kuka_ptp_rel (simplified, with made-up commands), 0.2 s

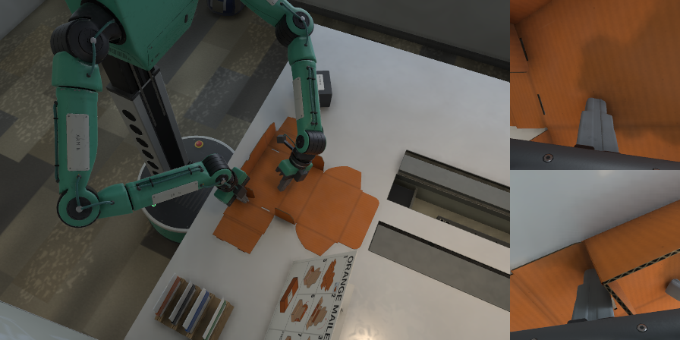R joints 31 51 -66 110 41 -62 67, 490 -225 23, 28 17 -95, 13 97 22, 0. L joints 62 2 -95 54 99 -58 16, 578 -122 15, -23 -42 -88, 41 77 -48, 0. Torso joints 865. Base. Camera 843 -704 1218, -27 43 -86, 87 49 -3

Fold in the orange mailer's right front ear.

R: PTP_REL {A1 0.89, A2 -2.29, A3 -2.00, A4 0.87, A5 -2.13, A6 -1.46, A7 -4.42}
R: GRIP(0.5)
L: PTP_REL {A1 0.02, A2 0.03, A3 -0.03, A4 0.12, A5 -0.05, A6 0.04, A7 0.12}
L: GRIP(0.1)
